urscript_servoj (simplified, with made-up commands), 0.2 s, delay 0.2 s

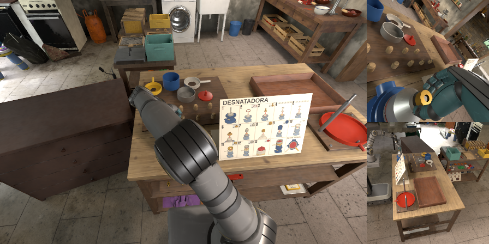R joints -56 34 -32 87 -22 65 100, 503 156 200, 0 0 -100, 48 -88 0, 35, tips 12 15 105, 18 62 105, 4 63 105. Torso joints 571. Base. Head -6 49. Camera 17 152 741, 66 -7 -75, -10 -99 0
servoj([-0.9856, 0.5917, -0.5654, 1.5262, -0.3826, 1.1304, 1.7427])
rq_move(144)
set_thumb([0.012, 0.015, 0.105])
set_index([0.018, 0.062, 0.105])
set_middle([0.004, 0.063, 0.105])
set_torso([0.571])
set_base([0.000, 0.000, 0.0000])
set_head([-0.1007, 0.8516])

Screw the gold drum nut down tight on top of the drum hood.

servoj([-0.9945, 0.5810, -0.5684, 1.5522, -0.3891, 1.1189, 1.7531])
set_middle([0.004, 0.064, 0.105])
set_base([0.000, 0.000, 0.0001])
